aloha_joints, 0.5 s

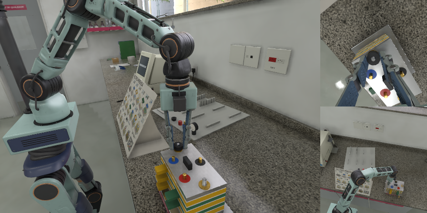R joints 23 39 -28 84 19 63 -128, 445 -370 174, -1 1 -100, 95 -30 -1, 29. Torso joints 450. Base. Camera 268 -787 498, 27 87 -41, 95 -32 -7
[0.408, 0.674, -0.485, 1.461, 0.331, 1.103, -2.226, 0.21, 0.450, 0.000, 0.000, 0.000]

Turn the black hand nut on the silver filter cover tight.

[0.383, 0.682, -0.526, 1.464, 0.367, 1.104, -2.035, 0.14, 0.450, 0.000, 0.000, 0.000]
